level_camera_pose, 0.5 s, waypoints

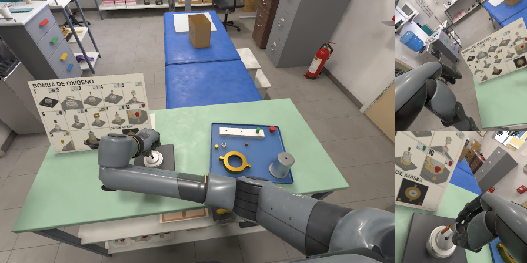R -174 560 381, 2 99 11, 37 -11 92, 18, tips 16 30 124, 25 66 125, 6 62 124, -14 43 56. L -460 223 171, 0 100 -1, 43 -1 -90, 96, tips 17 13 122, 29 -106 123, 6 -107 125, -18 -107 121. Base. Head -8 50. Camera 679, 0 77 64, 100 0 0
R457640345502599511537489592018t500500500i500500500m500500500r500500500 L385556293500600499543499410096t500500500i500500500m500500500r500500500 B500500500 E500500

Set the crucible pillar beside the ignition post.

R457642345499599512538490592003t501509498i500495499m500497498
